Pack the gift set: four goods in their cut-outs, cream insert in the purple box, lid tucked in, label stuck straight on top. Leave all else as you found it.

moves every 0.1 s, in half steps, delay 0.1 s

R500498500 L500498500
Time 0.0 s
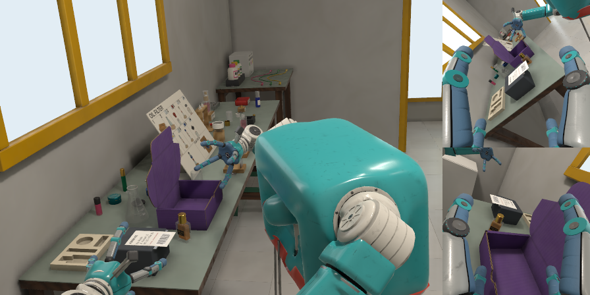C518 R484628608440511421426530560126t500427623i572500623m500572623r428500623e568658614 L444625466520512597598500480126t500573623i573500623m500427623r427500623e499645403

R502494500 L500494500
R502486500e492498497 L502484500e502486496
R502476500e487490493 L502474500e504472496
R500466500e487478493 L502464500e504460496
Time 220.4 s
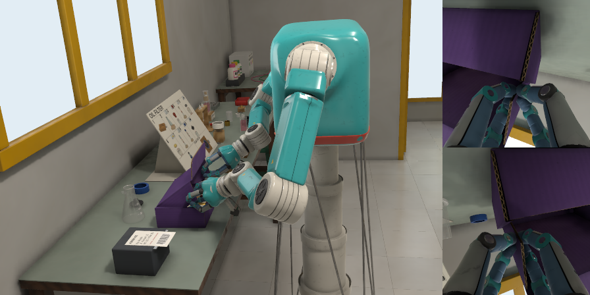C518 R475644638413546484470423443004t500492623i509500623m500509624r491500623e534605716 L469648586425547547507576436004t500509622i508500623m500492624r490500623e524607492

Rt500499500i501500500m500501500r499500500 Lt500497499i492497496m501514492r513497493
R500500500500498500500t500498500i502500500m500502500r498500500 Lt500498499i493497496m501513492r512497493
Rt500497500i503500500m500503500r497500500 Li494497496m501512492r511497494
Rt500496500i504500500m500504500r496500500 Lt500498499i494497497m501512493r510497495
Rt500490500i509500499m500509499r492500500 Li495498497m501511493r509497495
Rt500490500i507500499m500507499 Lt500499500i495498498m502511494r509497496
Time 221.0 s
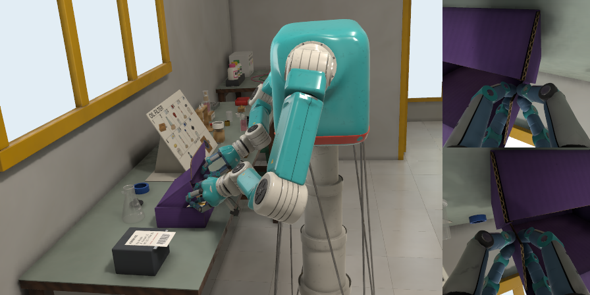C518 R475644637413546483471423443010t500489623i512500624m500513624r488500623e534605716 L469648586425547547507576436005t500510622i508500623m500492623r490500623e524607492

Rt500491500i505500500 Li495498498m501511494r509498496
Rt500496500m500502500r498500500 Li495498497m501511494r508498496
R502496500t500501500 Li494498497m501511494r508498496
R508494499t500502501 Li495498497m501511494r508498496
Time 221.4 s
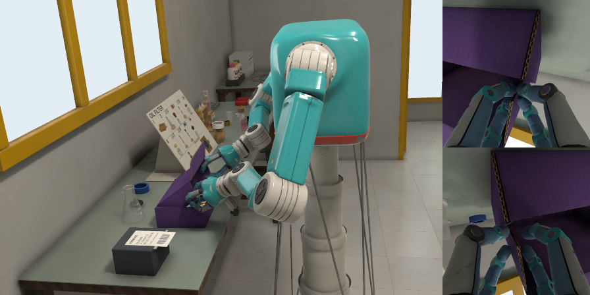C518 R475644638413546483471423443027t500479622i518500623m500519623r481500623e534605716 L469648586425547547507577436005t500510623i508500623m500492624r489500623e524607492

R514490497 Li495498497m501510494r508498496
R526484496 Li495498497m501510494r508498496
R538480495500498500500 Li495498497m501510494r508498496
R542476502 Li495498498m501510495r508498496
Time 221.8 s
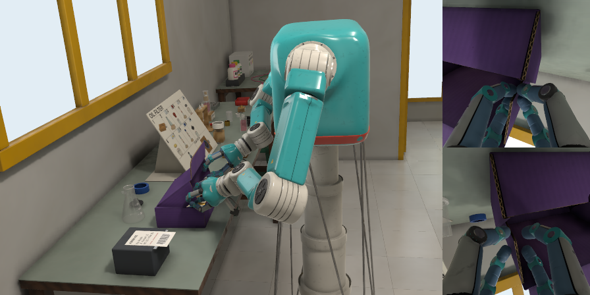C518 R478643637413546483470423443025t500481623i519500623m500519623r481500623e535605716 L469648586425547547507576436005t500510623i508500623m500492624r490500623e524607492

R543478514e516496521 Li495498498m501510495r508498496
R537482533498500498500e517484537 Li495498497m501510494r508498496
R524482548493502495500t500496500i504500500m500504500r496500500 Li494498497m501510494r508498496
R512482543486502483500t500494500i506500500m500506500r494500500 Li495498497m501510494r508498496
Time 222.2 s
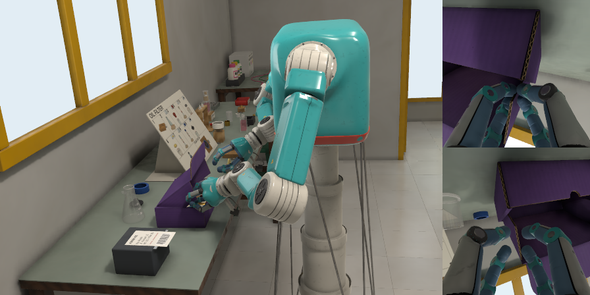C518 R487638640413547482470423443025t500481623i519500623m500519623r481500623e539604721 L469648586425547547507576436005t500510623i508500623m500492624r489500623e524607492

R501478528475504472500t500495500 Li496498497m501510494r508498496
R492474505465508463500 Li496498497m501510494r508498496
R492472483456512456500e477470512 Li495498497m501510494r508498496
R499470466452516454500 Li495498497m501510494r508498496
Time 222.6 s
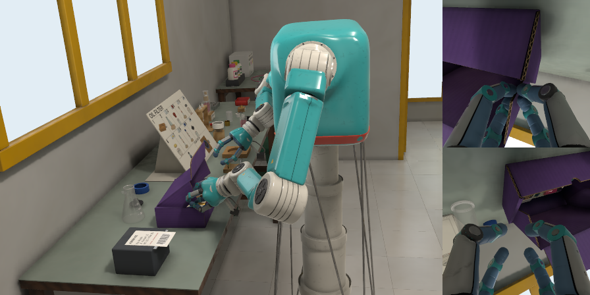C518 R488635646423559475454422458036t500475623i524500623m500524623r476500623e541597730 L469648586425547547507576436005t500510623i508500623m500492623r490500623e524607492

R504470455450520456500 Li495498497m501510494r508498496
R507466449448526461500 Li495498498m501510495r507498497
R507462449451532464500 Li495498498m501510495r507498497
R504454451453538466500e496536460 Li495498497m501510494r507498496
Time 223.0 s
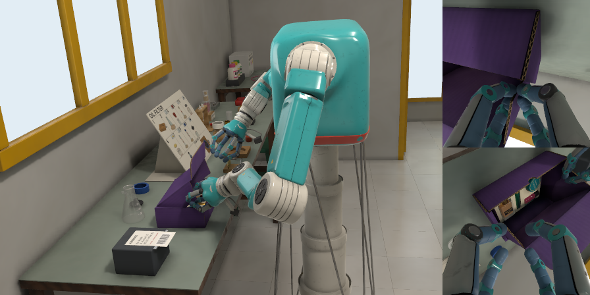C518 R488630638438569463429430490036t500475623i525500623m500525623r476500623e537597728 L469648586425547547507576436005t500510623i508500623m500492623r490500623e524607492

R496448454455542468500e489536451 Li494498497m501510494r508498496
R482446457459544466500 Li495498497m501510494r508498496
R472446462465544463500 Li496498498m501510494r508498496
R463450469474542456500 Li496498498m501510495r508498497
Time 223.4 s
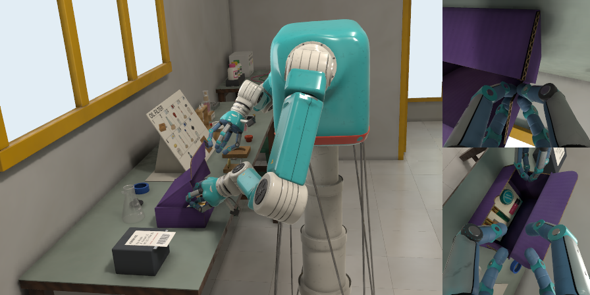C518 R488620628443569455418454534036t500475623i525500623m500525623r476500623e535605717 L469648586425547547507576436005t500510623i508500623m500492623r489500623e524607492

R459458472483540449500 Li495498498m501510495r507498497
R459472474491534443500 Li495498497m502510494r508498496
R462482475497530440500e439474427 Li494498497m502510494r507498496
R466490479501524442500e444464439 Li495498497m502510494r507498496
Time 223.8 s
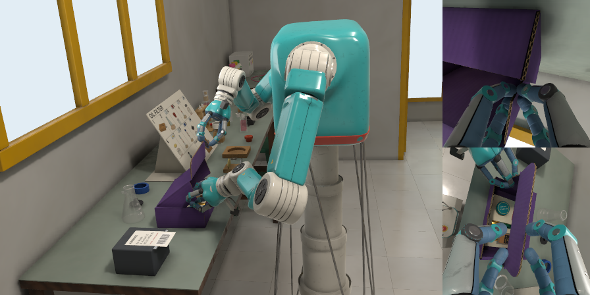C518 R480610620459581458425497566036t500475623i525500623m500525623r476500623e523605700 L469648586425547547507576436005t500510623i508500623m500492624r490500623e524607492

R470494483501518448500e446454461 Li495498497m502510494r507498496
R481498488503512462500e460462480 Li495498497m502510494r507498496
R489500493502508476500e473472490 Li495498498m501510495r507498497
R496498496501504488500e488484497 Li495498498m501510495r507498497
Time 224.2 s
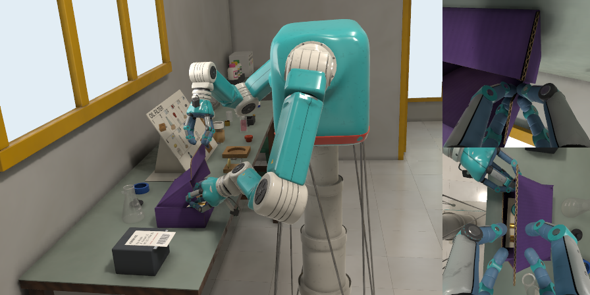C518 R474609617487592463440522577037t500475623i525500623m500525623r476500623e512597691 L469648586425547547507576436005t500510623i508500623m500492623r489500623e524607492

Li495498498m501510495r507498497
Li495498497m502510494r507498496
Li495498497m501510494r507498496
Li495498497m501510494r507498496
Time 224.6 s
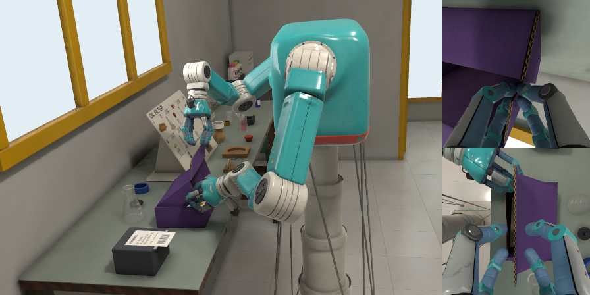C518 R473609616492593464442525578037t500475623i525500623m500525623r476500623e511595690 L469648586425547547507576436005t500510623i508500623m500492623r489500623e524607492

R502502500500500502500 Li495498498m501510495r507498497
R502508498501500506500 Li495498498m501510495r507498497
R504514496501500510500 Li495498498m501510495r507498497
R505520491503500512500t500505500i495500500m500496500r504500500 Li495498497m501510494r507497496
R503522490503500512500t500506500m500495500r505500500 Li495498497m501510494r507497496
